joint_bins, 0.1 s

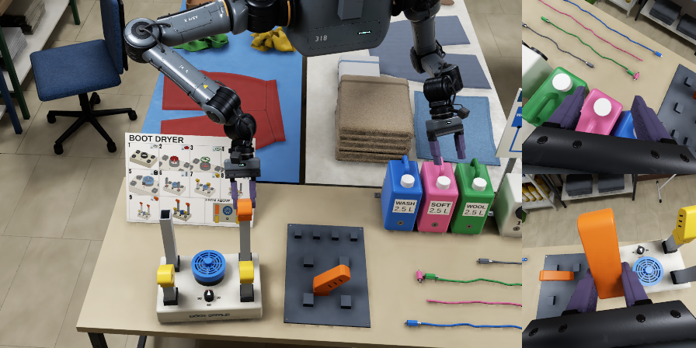R joints 77 85 -101 129 -38 -42 -56, 449 -389 1180, 62 -10 -78, -17 -98 -1, 37. L joints -21 21 0 139 -37 -77 -123, 391 251 1156, 62 6 -79, 8 -100 0, 70. Torso joints 679. Base. Camera 1558 -623 2383, -70 18 -69, 24 97 0

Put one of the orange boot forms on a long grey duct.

127 127 127 127 131 127 127 1 128 128 128 128 128 128 128 191 128 128 128 128
